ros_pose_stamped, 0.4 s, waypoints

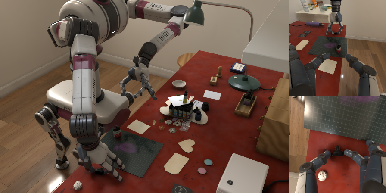R 586 -576 18, -1 17 -98, 94 33 5, 34, tips 0 -27 143, 23 79 144, 0 24 145, -23 81 144. L 515 -258 137, 15 -89 -42, -99 -14 -7, 39, tips 0 29 145, 23 -102 129, 0 -28 147, -23 -102 129. Camera 1075 -1090 778, -42 72 -55, 86 51 0
right_pose: {position: {x: 0.5859, y: -0.5761, z: 0.0183}, orientation: {x: -0.573, y: -0.815, z: -0.068, w: 0.055}}
right_gripper: {position: 0.0338}
right_thumb: {thumb_x: 0.0000, thumb_y: -0.0271, thumb_z: 0.1433}
right_index: {index_x: 0.0230, index_y: 0.0793, index_z: 0.1443}
right_middle: {middle_x: 0.0000, middle_y: 0.0244, middle_z: 0.1454}
right_ring: {ring_x: -0.0230, ring_y: 0.0806, ring_z: 0.1445}
left_pose: {position: {x: 0.5146, y: -0.2581, z: 0.1375}, orientation: {x: 0.624, y: -0.567, z: 0.424, w: 0.330}}
left_gripper: {position: 0.0393}
left_thumb: {thumb_x: 0.0000, thumb_y: 0.0294, thumb_z: 0.1451}
left_index: {index_x: 0.0230, index_y: -0.1024, index_z: 0.1294}
left_middle: {middle_x: 0.0000, middle_y: -0.0276, middle_z: 0.1467}
left_ring: {ring_x: -0.0230, ring_y: -0.1025, ring_z: 0.1294}

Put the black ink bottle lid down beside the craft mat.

right_pose: {position: {x: 0.5824, y: -0.5834, z: 0.0595}, orientation: {x: -0.573, y: -0.815, z: -0.068, w: 0.054}}
right_gripper: {position: 0.0477}
right_thumb: {thumb_x: 0.0000, thumb_y: -0.0339, thumb_z: 0.1447}
right_index: {index_x: 0.0230, index_y: 0.1001, index_z: 0.1309}
right_middle: {middle_x: 0.0000, middle_y: 0.0305, middle_z: 0.1465}
right_ring: {ring_x: -0.0230, ring_y: 0.1011, ring_z: 0.1307}
left_pose: {position: {x: 0.5142, y: -0.2588, z: 0.1370}, orientation: {x: 0.625, y: -0.568, z: 0.423, w: 0.329}}
left_gripper: {position: 0.0394}
left_thumb: {thumb_x: 0.0000, thumb_y: 0.0295, thumb_z: 0.1450}
left_index: {index_x: 0.0230, index_y: -0.1027, index_z: 0.1291}
left_middle: {middle_x: 0.0000, middle_y: -0.0277, middle_z: 0.1467}
left_ring: {ring_x: -0.0230, ring_y: -0.1027, ring_z: 0.1291}
